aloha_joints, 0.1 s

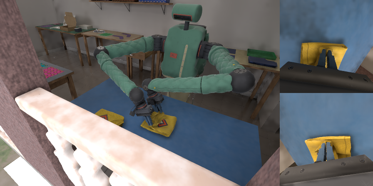R joints 90 32 -102 101 99 -50 -116, 764 51 51, 0 49 -87, 1 -87 -49, 4. L joints 95 24 -110 115 87 -101 91, 620 56 50, 0 49 -87, 0 87 49, 7. Torso joints 611. Base. Camera 1367 322 725, -72 -42 -56, -51 86 1
[1.659, 0.420, -1.911, 2.007, 1.512, -1.770, 1.589, 0.06, 1.563, 0.550, -1.786, 1.765, 1.728, -0.881, -2.022, 0.04, 0.611, 0.000, 0.000, 0.000]

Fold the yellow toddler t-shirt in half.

[1.678, 0.460, -1.897, 2.034, 1.524, -1.753, 1.570, 0.05, 1.592, 0.523, -1.788, 1.761, 1.731, -0.917, -1.988, 0.04, 0.615, 0.000, 0.000, -0.001]
